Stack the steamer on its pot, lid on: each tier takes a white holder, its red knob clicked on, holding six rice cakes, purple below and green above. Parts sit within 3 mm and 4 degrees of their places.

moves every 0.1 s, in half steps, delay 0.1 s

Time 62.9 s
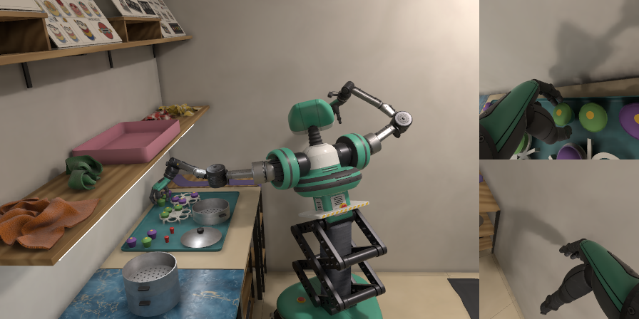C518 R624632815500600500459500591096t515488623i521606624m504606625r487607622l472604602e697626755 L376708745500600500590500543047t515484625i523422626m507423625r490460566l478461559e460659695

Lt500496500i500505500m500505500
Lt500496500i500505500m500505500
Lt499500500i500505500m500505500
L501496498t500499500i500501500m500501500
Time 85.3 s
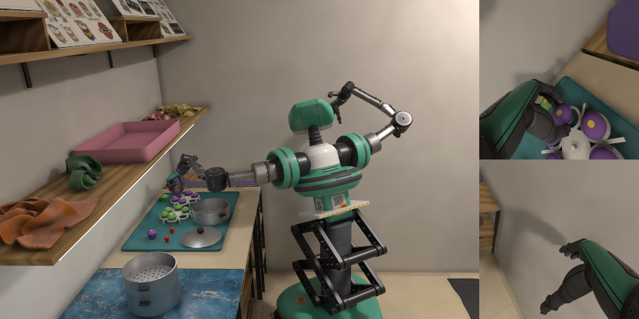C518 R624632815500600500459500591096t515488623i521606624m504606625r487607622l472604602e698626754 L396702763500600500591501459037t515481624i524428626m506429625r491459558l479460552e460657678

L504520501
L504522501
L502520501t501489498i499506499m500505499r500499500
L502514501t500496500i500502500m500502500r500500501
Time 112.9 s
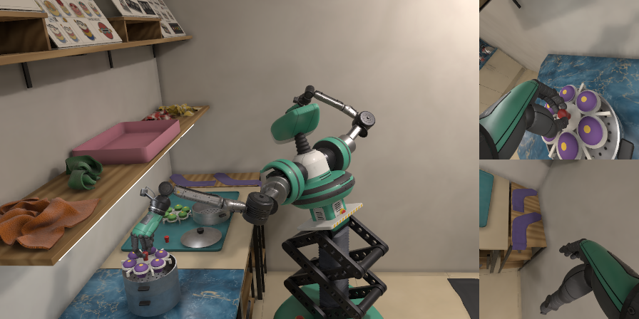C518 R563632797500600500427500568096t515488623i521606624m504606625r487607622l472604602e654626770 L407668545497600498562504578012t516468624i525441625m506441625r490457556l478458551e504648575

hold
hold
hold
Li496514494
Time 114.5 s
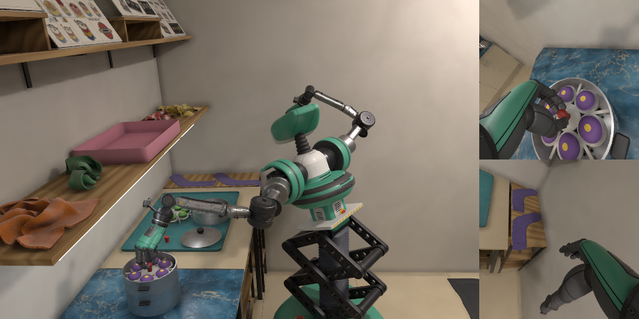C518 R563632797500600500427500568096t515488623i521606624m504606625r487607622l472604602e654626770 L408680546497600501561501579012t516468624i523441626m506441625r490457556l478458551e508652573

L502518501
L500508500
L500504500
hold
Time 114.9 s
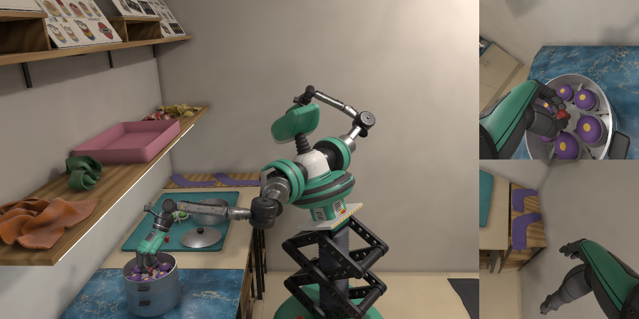C518 R563632797500600500427500568096t515488623i521606624m504606625r487607622l472604602e654626770 L408684546497600501561501579012t515468624i523441626m506441625r490457556l478458551e509652573

hold
L500498500500504500500
L500494500500508500500t502480493m500506498
L500498500
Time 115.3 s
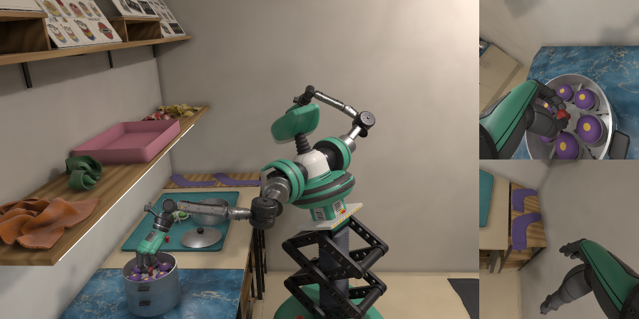C518 R563632797500600500427500568096t515488623i521606624m504606625r487607622l472604602e654626770 L408684546497600501563501578012t515468624i523441626m506441625r490457556l478458551e509652573

L501502498t501485495i499510496m500505498
L500504500t500495499i500504499m500502499
L500504500t500501500i500499500m500500499
Lt500501500i499499500m500499500
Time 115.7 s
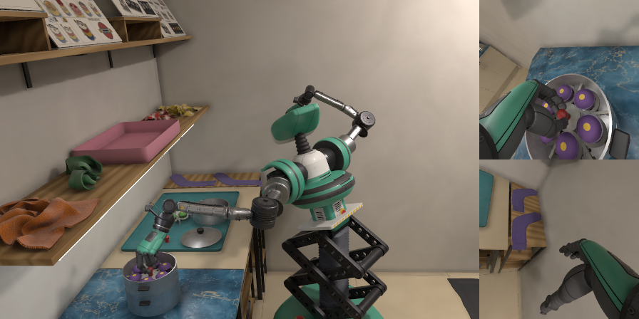C518 R563632797500600500427500568096t515488623i521606624m504606625r487607622l472604602e654626770 L408684546497600501564501577013t515469624i523441626m506440625r490457556l478458551e509652573

Lt500502500i499498500m500498500
Lt500502500i499498500m500497500
L500498500t500505500i500493500m500494500r500501501l500501501
L501478498t500506500i501491500m500492501r500501502l500500503
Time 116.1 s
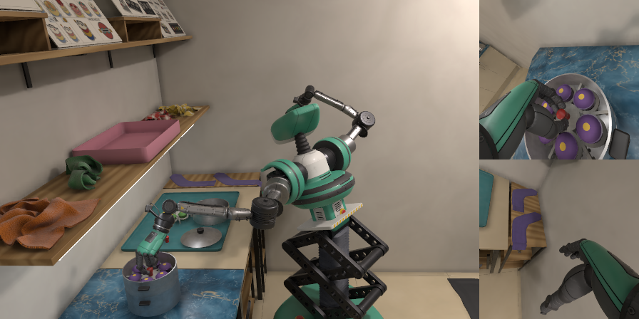C518 R563632797500600500427500568096t515488623i521606624m504606625r487607622l472604602e654626770 L408684546497600501564501577019t515472625i522438626m506438625r490457556l478458551e509652573

L501456498t500504500i501493500r500501505l500501503
L500446500r500501504l501503504
L499452502r500501507l501502505
L500470500r500501505l500500503
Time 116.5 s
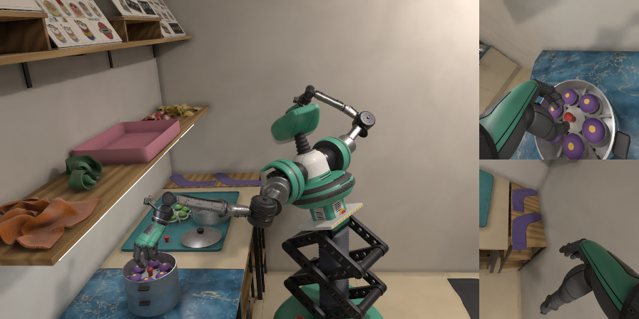C518 R563632797500600500427500568096t515488623i521606624m504606625r487607622l472604602e654626770 L408675546497600501564501577031t515476625i523430626m506430626r490459560l478461555e508651573

Lr500501504l500499503
Lr500500502l500500502
hold
hold
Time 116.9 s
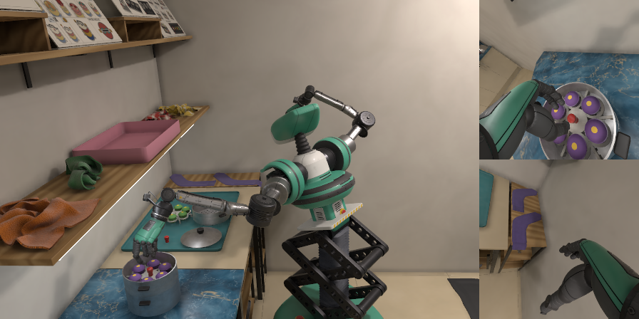C518 R563632797500600500427500568096t515488623i521606624m504606625r487607622l472604602e654626770 L408673546497600501564501577031t515476625i523430626m506430626r490460566l478461559e507650574

Lt500504501i500495501m500498500r500500501
Lt500514502i500484502m500488502r500503512l501501504
Lt500526500i499472500m499480502r498488541l501500525
Lt501530498i498472498m498469500r497461553l498477546
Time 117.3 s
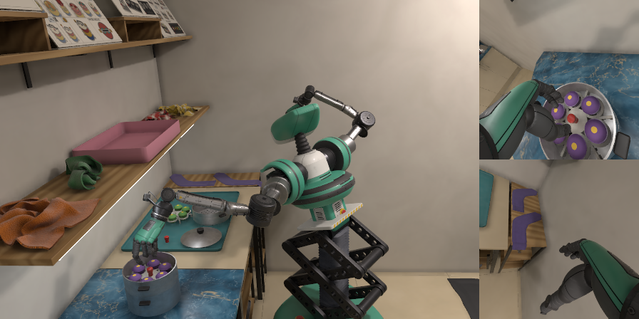C518 R563632797500600500427500568096t515488623i521606624m504606625r487607622l472604602e654626770 L408673546497600501564501577049t514485626i523419628m506423627r490462574l479462562e507650574

Lt501523496i498483497r497435540l492442540
Lt500512497i499491497m499484497r499452517l492437516
Li499496499r501474501l496462497
Lt500501500m500497499r500488498l500485493
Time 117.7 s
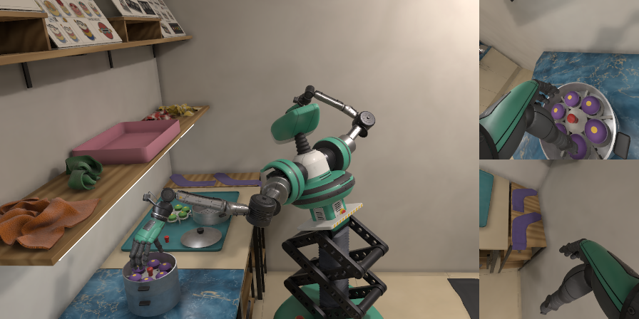C518 R563632797500600500427500568096t515488623i521606624m504606625r487607622l472604602e654626770 L408673546497600501564501577096t515512623i521396624m504395626r487403624l472404607e507650574

Ll500494497
L501496504500504500500l499494497
L499486515500510500500l499496498
L498482529497518501500
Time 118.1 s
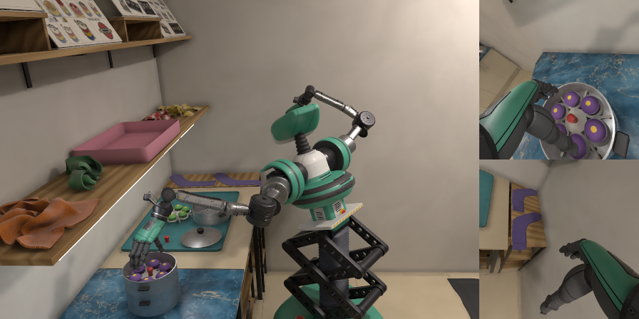C518 R563632797500600500427500568096t515488623i521606624m504606625r487607622l472604602e654626770 L408673547497600501565501576096t515513623i521394624m504393625r487394622l472397603e507650574

L496488545497528503500l500499499
L497496556497534503500
L497500561497538503500
L499502561499538504500
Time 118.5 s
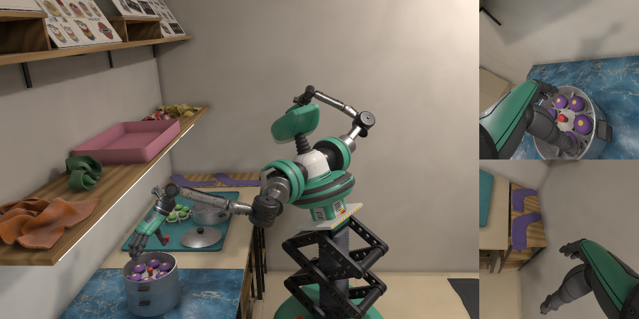C518 R563632797500600500427500568096t515488623i521606624m504606625r487607622l472604602e654626770 L407671557495600499580504560096t515513623i521394624m504393625r487393622l472398604e509651573

L501502562499538504500e512518496
L503502563499538504500
L505502562499538504500
L507504562501536504500
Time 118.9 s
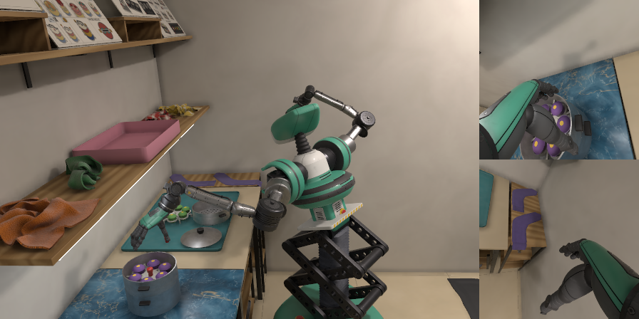C518 R563632797500600500427500568096t515488623i521606624m504606625r487607622l472604602e654626770 L407671570492600499593508535096t515513623i521394624m504393625r487393622l473399604e513654572

L506504564501538504500
L509504563501538504500
L513504564501538504500
L515504565501536504500
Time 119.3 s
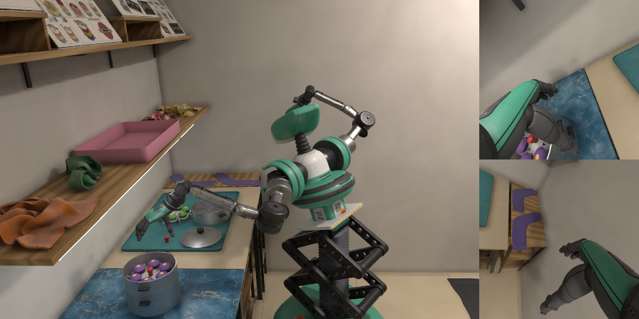C518 R563632797500600500427500568096t515488623i521606624m504606625r487607622l472604602e654626770 L409672584488599501599511508096t515513623i521394624m504393625r487393622l473399604e516656571

L515506565501536504500e506522500
L515506565501538504500t500496501i500508501m500505500r500504500l500505503
L518508566501538503500t500490501m500510500r500510500
L521508565501538503500t500489501i500510501m500512500r500511500l500508504
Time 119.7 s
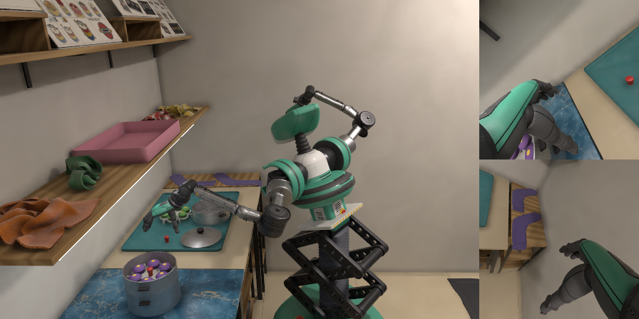C518 R563632797500600500427500568096t515488623i521606624m504606625r487607622l472604602e654626770 L412673598486599504597515480096t515510624i521399625m504396625r487396622l473401605e517660571

L523508566502538505500t500487500i500511500m500512500r500511500l500509503
L523508566502538505500t499487500i500513500m500512500r500511500l500510502
L525510566503538503500t499487500i500511500m500512500r500511500l500511501e497522503
L526510569503536503500t500487500i500512500m500512500r500511500l499507499
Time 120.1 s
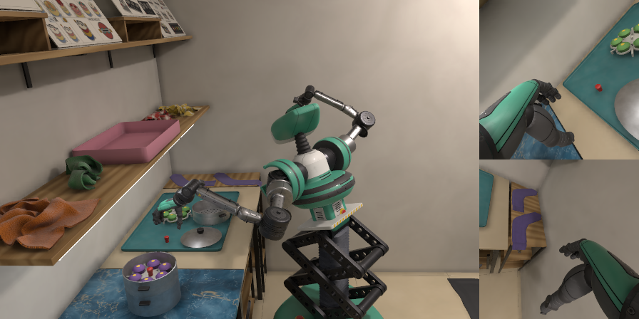C518 R563632797500600500427500568096t515488623i521606624m504606625r487607622l472604602e654626770 L416675613484598509587518454066t515494624i521413625m504412625r487411622l473416610e518663572

L528510570503536503500t500488500i500512500m500512500r500512500
L532510569503538503500t500490500i500512500m500512500r500512500l500507499
L534512570503538503500t500492500i500505500m500505500r500507500l500504500
L534514570505538504500t500498500i500505500m500505500r500506500l500505500e485518505
